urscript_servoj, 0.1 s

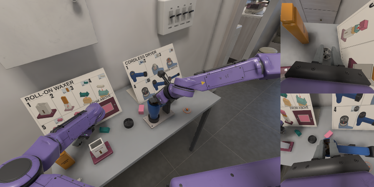R joints 126 13 67 104 68 48 51, 516 115 179, 55 44 -71, 63 -78 0, 19. L joints 126 68 35 101 24 122 92, 441 548 39, -18 68 -71, 97 25 0, 26. Torso joints 663. Base. Camera 58 213 640, 74 -5 -67, -15 -99 -8
servoj([2.2074, 0.2321, 1.1681, 1.8155, 1.1953, 0.8420, 0.8904]) # right
rq_move(203) # right
servoj([2.2009, 1.1908, 0.6080, 1.7631, 0.4180, 2.1220, 1.6045]) # left
rq_move(184) # left
set_torso([0.663])
set_base([0.000, 0.000, 0.0000])

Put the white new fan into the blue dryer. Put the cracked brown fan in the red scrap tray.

servoj([2.1936, 0.2261, 1.1572, 1.8209, 1.1650, 0.8324, 0.9204]) # right
servoj([2.1777, 1.1898, 0.6164, 1.7587, 0.4243, 2.1022, 1.6237]) # left
set_base([0.000, 0.000, 0.0001])
